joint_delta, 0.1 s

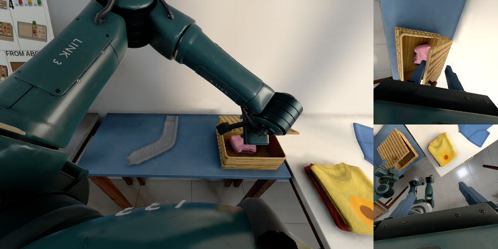R joints -14 137 45 85 -43 110 -151, 371 -309 513, 0 0 -100, 0 -100 0, 110. L joints 112 4 -115 106 -110 77 36, 473 -10 188, 60 13 -79, 73 30 61, 48. Torso joints 402. Base. Head 23 46. Camera 104 31 531, 64 27 -72, 39 -92 0

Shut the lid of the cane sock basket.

L469460470516447517574499 B500500500 E499500
